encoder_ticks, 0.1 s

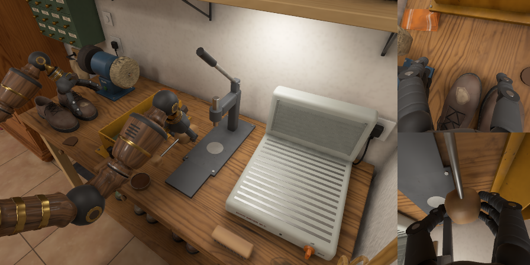R joints 42 5 75 12 -92 -88, 749 -253 926, 42 12 -90, 0 99 13, 64, tips 0 -42 145, 23 36 147, 0 40 147, -23 34 146. L joints 34 16 84 40 -96 17, 686 253 926, 36 -42 -84, -93 -26 -27, 126, tips 0 76 145, 23 -74 147, 0 -74 147, -23 -74 147. Torso joints 742. Camera 236 -714 1550, 59 45 -67, 59 -81 -3
2524,2107,2902,2182,1002,1049,64,0,-42,145,23,36,147,0,40,147,-23,34,146,2432,2226,3009,2506,961,2244,126,0,76,145,23,-74,147,0,-74,147,-23,-74,147,742

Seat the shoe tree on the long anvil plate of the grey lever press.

2511,2163,2872,2235,1041,1025,49,0,-23,142,23,24,145,0,30,146,-23,24,145,2432,2226,3010,2505,961,2244,126,0,76,145,23,-74,147,0,-74,147,-23,-74,147,742
